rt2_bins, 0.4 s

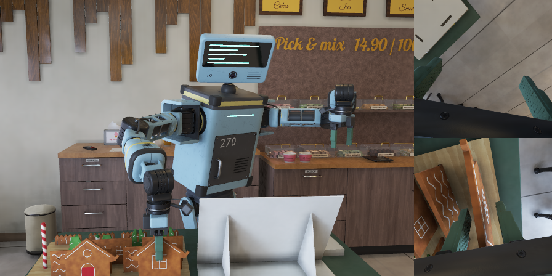R 427 -644 906, 0 0 -100, 83 -55 0, 36. L 493 212 1152, 0 0 -100, 0 100 0, 110. Base. Camera 1323 -1241 1367, -75 65 -12, 66 76 0

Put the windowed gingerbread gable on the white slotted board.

0 128 128 128 128 128 128 238 128 128 128 128 128 128 0 128 128 128
